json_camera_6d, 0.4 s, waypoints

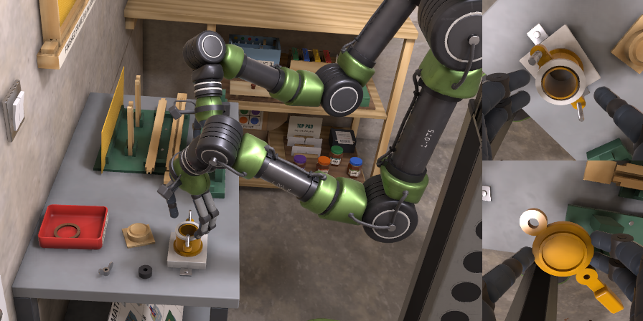R -80 -12 1410, -8 82 57, -26 -57 78, 52, tips 0 -35 146, 12 34 146, -12 33 146. L -108 122 1272, -8 83 56, -75 -41 51, 62, tips 0 40 146, 12 -39 146, -12 -39 147. Base. Camera 920, 8 -82 -57
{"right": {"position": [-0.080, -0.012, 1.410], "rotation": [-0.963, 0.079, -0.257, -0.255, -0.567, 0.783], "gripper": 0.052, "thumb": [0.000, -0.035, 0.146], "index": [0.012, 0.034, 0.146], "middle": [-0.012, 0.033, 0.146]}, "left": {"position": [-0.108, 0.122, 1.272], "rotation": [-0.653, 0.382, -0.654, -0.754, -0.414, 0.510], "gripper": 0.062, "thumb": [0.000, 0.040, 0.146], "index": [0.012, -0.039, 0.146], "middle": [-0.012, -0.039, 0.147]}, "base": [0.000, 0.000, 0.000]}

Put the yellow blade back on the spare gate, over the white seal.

{"right": {"position": [-0.088, 0.028, 1.355], "rotation": [-0.847, 0.242, -0.474, -0.525, -0.530, 0.666], "gripper": 0.037, "thumb": [0.000, -0.020, 0.143], "index": [0.012, 0.020, 0.144], "middle": [-0.012, 0.021, 0.144]}, "left": {"position": [-0.182, 0.132, 1.213], "rotation": [-0.788, 0.299, -0.538, -0.611, -0.489, 0.622], "gripper": 0.061, "thumb": [0.000, 0.040, 0.146], "index": [0.012, -0.039, 0.146], "middle": [-0.012, -0.039, 0.147]}, "base": [-0.001, 0.000, 0.000]}
